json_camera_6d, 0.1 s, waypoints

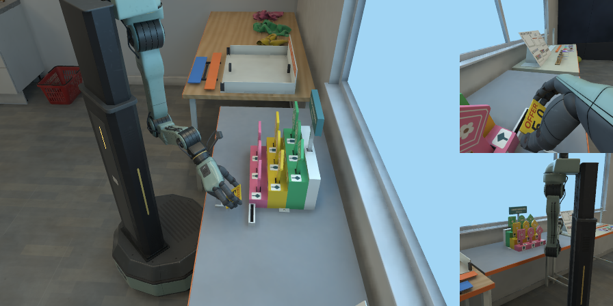R 20 146 1246, 66 60 45, 1 60 -80, 76, tips 20 9 149, 30 104 150, 9 103 150, -14 52 67. Base. Camera 994, -1 -78 -63
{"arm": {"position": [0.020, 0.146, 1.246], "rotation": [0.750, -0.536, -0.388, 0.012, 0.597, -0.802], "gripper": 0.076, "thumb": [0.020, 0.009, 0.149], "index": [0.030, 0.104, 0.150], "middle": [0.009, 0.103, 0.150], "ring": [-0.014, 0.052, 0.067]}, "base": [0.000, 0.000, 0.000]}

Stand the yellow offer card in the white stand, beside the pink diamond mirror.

{"arm": {"position": [0.027, 0.152, 1.241], "rotation": [0.632, -0.636, -0.443, 0.012, 0.579, -0.815], "gripper": 0.061, "thumb": [0.019, 0.018, 0.149], "index": [0.030, 0.099, 0.150], "middle": [0.008, 0.097, 0.149], "ring": [-0.014, 0.051, 0.068]}, "base": [0.000, 0.000, 0.000]}
